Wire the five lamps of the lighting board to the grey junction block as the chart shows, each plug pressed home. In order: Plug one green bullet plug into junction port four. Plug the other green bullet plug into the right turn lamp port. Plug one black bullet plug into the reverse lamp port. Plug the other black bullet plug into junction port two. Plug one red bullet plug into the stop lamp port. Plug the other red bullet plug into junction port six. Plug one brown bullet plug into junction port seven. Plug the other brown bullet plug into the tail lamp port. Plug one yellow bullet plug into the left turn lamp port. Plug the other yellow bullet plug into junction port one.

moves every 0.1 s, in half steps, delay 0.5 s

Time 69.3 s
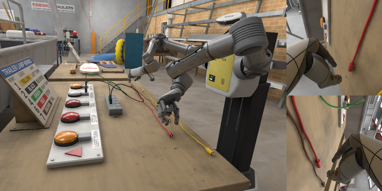C517 R483578613479559578403499475012t515531634i517571635m507547580r489544571e533502653 L531578425520559421597501525012t515470635i517429636m507454580r489456571e587494415

R486522511502498501500 L495530494
R486530511 L495538494500498500500
R491534508500496500500 L497540497
R497530503i499500500 L501534498
R500524500499498502500 L502526499
R499514498499496502500 L502514501
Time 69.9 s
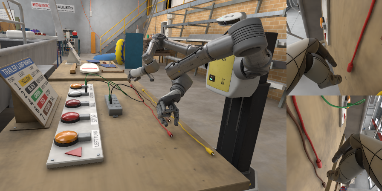C517 R482581614479559578403499475014t515529634i517572635m507547580r489544571e533504653 L531581424520559421597501525012t515470635i517429636m507454580r489456571e585496415

R492504498500494500500
R492500498500492500500
R492500498500492500500 Li500501500
R497504497500494500500
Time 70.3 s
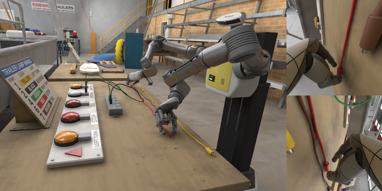C517 R480587615478559578404499473015t515529634i516573635m507547580r489544571e532506653 L530588424521559422597501526012t515470635i517429636m507454580r489456571e583500416

R501506498
Lt500499499
hold
R502498501
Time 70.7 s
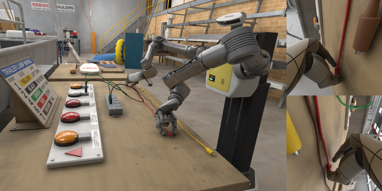C517 R478588614474559577405499469015t515529634i516572635m507547580r489544571e531507653 L530589424520558421597501526012t515470635i516429636m507454580r489456571e582502416

hold
Li500501499
hold
Rt500503500i500497500 Lt500498500i500505500
R500500500t501504500i500496500 Lt500497501i500503501
